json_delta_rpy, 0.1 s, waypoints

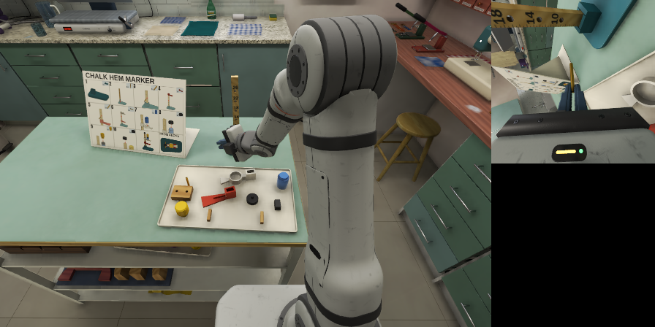R 598 234 124, 56 63 -55, -40 -38 -84, 6. Base. Camera 3 150 667, 68 0 -73, 0 -100 0

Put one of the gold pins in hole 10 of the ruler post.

{"arm": {"position": {"x": 24.1, "y": -23.1, "z": -7.3}, "rotation": {"roll": -7.7, "pitch": -8.4, "yaw": 8.2}, "grip": 0.00}, "base": {"forward": 0.5, "left": -0.1, "turn_left": 0.0}}
